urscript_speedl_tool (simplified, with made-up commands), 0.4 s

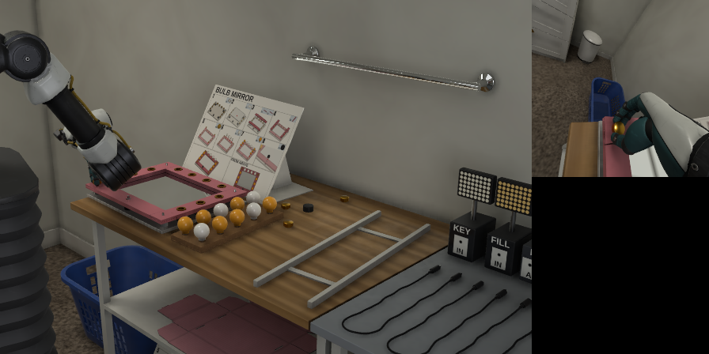R -503 722 2012, 0 100 0, -24 0 97, 17, tips 14 29 124, 24 59 125, 6 63 125, -10 40 60, -21 39 54. Base. Camera 779, 0 34 94, 100 1 0

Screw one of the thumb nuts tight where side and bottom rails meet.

speedl(in_tool([-0.001, 0.003, 0.000, 0.00, -0.01, 0.57]), a=5)
rq_move(250)
set_thumb([0.000, 0.000, 0.000])
set_index([0.000, 0.000, 0.000])
set_middle([0.000, 0.000, 0.000])
set_ring([0.000, 0.002, -0.003])
set_little([-0.001, 0.003, -0.004])
set_base([0.000, 0.000, 0.000])
